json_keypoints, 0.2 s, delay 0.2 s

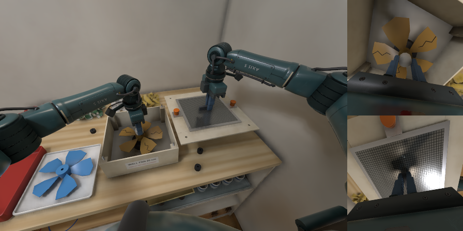R 534 -266 188, 0 0 -100, -100 -1 0, 9. L 551 35 102, 0 0 -100, 98 19 0, 33. Base. Camera 112 -19 533, 74 -17 -65, -22 -98 0
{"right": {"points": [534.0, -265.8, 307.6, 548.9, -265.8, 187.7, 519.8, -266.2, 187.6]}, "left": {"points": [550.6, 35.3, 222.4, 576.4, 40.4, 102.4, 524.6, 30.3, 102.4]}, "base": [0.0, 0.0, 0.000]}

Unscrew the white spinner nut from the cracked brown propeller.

{"right": {"points": [533.5, -265.6, 309.3, 544.1, -265.6, 189.4, 524.0, -265.8, 189.3]}, "left": {"points": [549.7, 35.4, 223.4, 559.3, 39.5, 103.5, 540.2, 33.4, 103.4]}, "base": [0.0, 0.1, 0.000]}
